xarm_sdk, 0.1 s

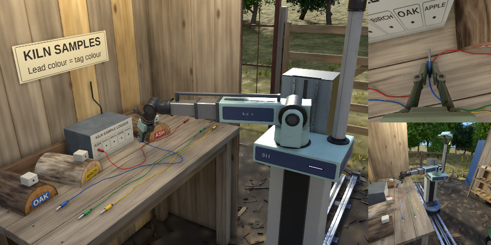R 202 -723 937, -9 -47 -88, -98 17 0, 13. Base. Camera 1427 409 1680, -76 -53 -37, -56 83 -4
arm.set_servo_cartesian([202.1, -722.5, 936.9, 179.7, -28.4, -99.8])
arm.set_gripper_position(112)
base.move(0.0, 0.0, 0.0)

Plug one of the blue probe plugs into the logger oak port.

arm.set_servo_cartesian([217.9, -750.9, 932.0, 179.9, -28.2, -92.0])
arm.set_gripper_position(0)
